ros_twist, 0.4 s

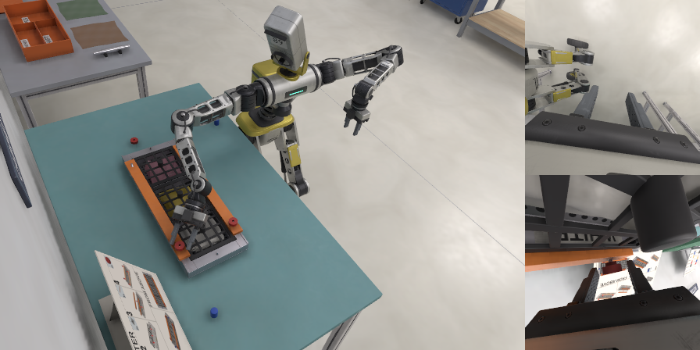R 463 -722 76, 56 -67 -49, 77 64 0, 50. L 329 163 142, 0 0 -100, 100 1 0, 50. Base. Camera 1197 -1005 1267, -53 43 -73, 55 83 9

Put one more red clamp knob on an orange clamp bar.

right_twist: {linear: {x: -0.043, y: 0.060, z: 0.068}, angular: {x: 0.04, y: 0.04, z: 0.07}}
right_gripper: {position: 0.050}
left_twist: {linear: {x: 0.000, y: 0.000, z: 0.000}, angular: {x: 0.00, y: 0.00, z: 0.00}}
left_gripper: {position: 0.050}
cmd_vel: {linear: {x: 0.000, y: 0.000}, angular: {z: 0.000}}
